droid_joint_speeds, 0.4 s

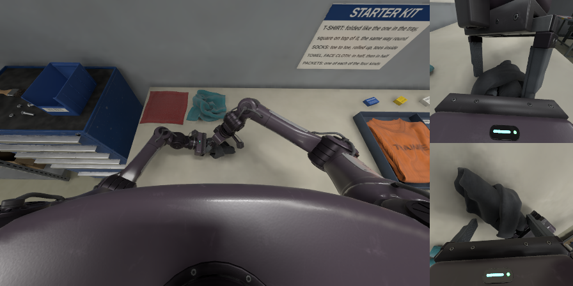R joints 45 25 -65 84 -69 -24 83, 447 -2 56, -1 37 -93, -72 65 26, 110. L joints 18 17 -27 61 -70 8 168, 436 -19 40, 0 -94 -34, -100 1 -3, 13. Torso joints 844. Base. Head 0 63. Camera 119 0 714, 45 0 -89, 0 -100 0

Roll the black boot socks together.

[0.01, -0.01, 0.00, -0.02, 0.00, 0.00, -0.01, 0.00, -0.01, 0.01, 0.01, 0.01, -0.01, 0.00, 0.00, 0.88, 0.000, 0.000, 0.000, 0.000, 0.00, 0.00]
